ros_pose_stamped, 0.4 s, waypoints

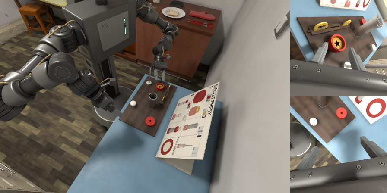R 447 -298 216, 31 35 -88, 94 -26 23, 110. L 413 124 62, 60 -58 -55, -41 -81 42, 55. Base. Camera 760 -488 790, -36 47 -81, 75 66 5
right_pose: {position: {x: 0.4466, y: -0.2976, z: 0.2163}, orientation: {x: -0.757, y: -0.607, z: -0.239, w: 0.042}}
right_gripper: {position: 0.1100}
left_pose: {position: {x: 0.4131, y: 0.1245, z: 0.0617}, orientation: {x: 0.873, y: -0.110, z: 0.379, w: 0.287}}
left_gripper: {position: 0.0547}
base: {forward: 0.0000, left: 0.0000, turn_left: 0.000}

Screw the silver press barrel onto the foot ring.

right_pose: {position: {x: 0.4660, y: -0.2043, z: 0.1897}, orientation: {x: -0.708, y: -0.690, z: -0.145, w: 0.028}}
left_pose: {position: {x: 0.4054, y: 0.1253, z: 0.0509}, orientation: {x: 0.808, y: -0.255, z: 0.493, w: 0.198}}
left_gripper: {position: 0.0781}
